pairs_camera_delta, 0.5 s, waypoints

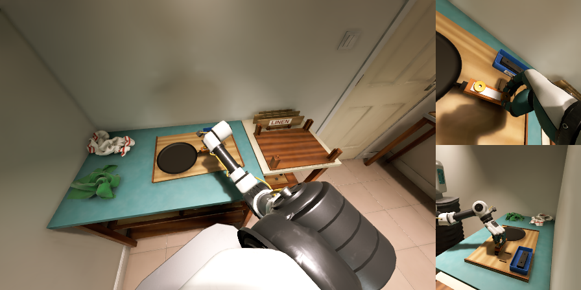R -4 -5 844, -1 68 74, -7 -73 68, 15, tips 14 31 124, 23 62 125, 5 61 124, -10 43 56, -22 42 51. Base. Head -38 47. Camera 1493, 1 -67 -74

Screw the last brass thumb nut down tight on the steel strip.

position x=+0 y=+0 z=+0 rotation rx=+0.0 ry=+10.5 rz=+11.7 grip=-15 thumb thumb_x=+9 thumb_y=+35 thumb_z=-16 index index_x=-3 index_y=-17 index_z=-6 middle middle_x=+1 middle_y=-13 middle_z=-6 ring ring_x=-1 ring_y=+0 ring_z=+0 little little_x=+0 little_y=+0 little_z=+0 | head pan=+0.1 tilt=+0.0
